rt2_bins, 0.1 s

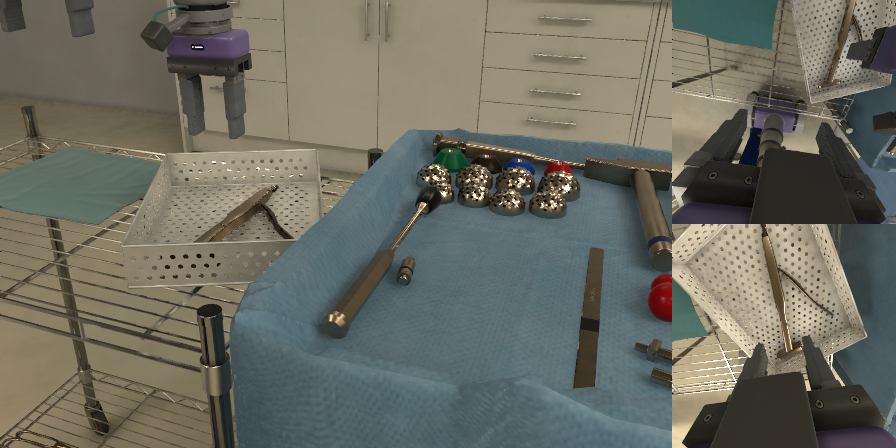R 580 -152 969, 0 -1 -100, 5 -100 1, 49. L 468 -5 1112, 0 0 -100, 0 -100 0, 94. Camera -155 -626 1239, 83 34 -44, 38 -93 -1

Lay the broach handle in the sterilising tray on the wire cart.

1 128 128 128 128 128 128 123 128 128 128 128 128 128 0
